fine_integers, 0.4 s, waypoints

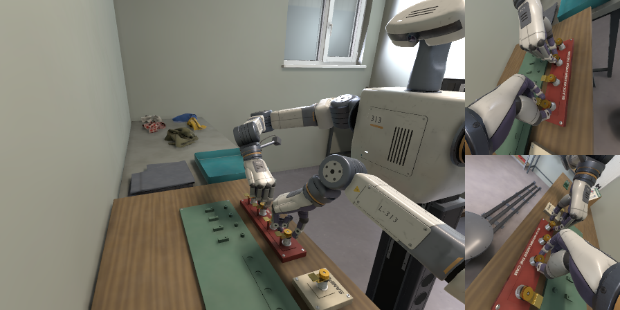R 429 -133 60, 0 1 -100, -1 100 1, 5, tips 13 33 124, 16 61 125, 7 45 63, -10 42 56, -22 41 51. L 431 8 61, 1 0 -100, -60 80 0, 13, tips 15 -27 124, 15 -67 125, 7 -43 73, -10 -40 65, -21 -39 59. Base. Camera 740 439 457, -32 -88 -35, -94 34 0
42920,-13300,5993,-206,31386,93,474,1250,3282,12382,1555,6053,12491,674,4459,6316,-1015,4180,5629,-2164,4124,5119,43096,814,6119,-9854,29766,-25,1282,1523,-2702,12448,1532,-6674,12511,669,-4295,7339,-958,-4028,6525,-2142,-3948,5890,0,0,0

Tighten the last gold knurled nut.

42953,-13290,5995,-799,31384,-1,643,1265,3064,12389,1587,6275,12506,672,4536,6234,-1011,4150,5576,-2121,4107,5116,43113,825,6111,-9855,29768,-25,1270,1507,-2715,12447,1516,-6655,12505,664,-4305,7362,-959,-4028,6504,-2127,-3948,5855,0,-4,-1
